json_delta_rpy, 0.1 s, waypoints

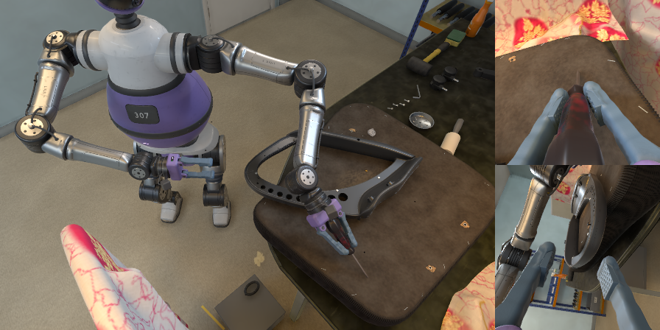R 384 280 176, -5 100 -4, 0 -4 -100, 50. L 596 688 171, 63 62 -47, 70 -71 0, 16. Camera 941 490 983, -58 -9 -81, -11 99 -3

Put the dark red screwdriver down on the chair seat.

{"right": {"position": {"x": -0.1, "y": 0.5, "z": -0.3}, "rotation": {"roll": -0.1, "pitch": -0.2, "yaw": -0.1}}, "left": {"position": {"x": -3.6, "y": -3.6, "z": -20.8}, "rotation": {"roll": -0.5, "pitch": 1.3, "yaw": -1.7}, "grip": 0.00}}
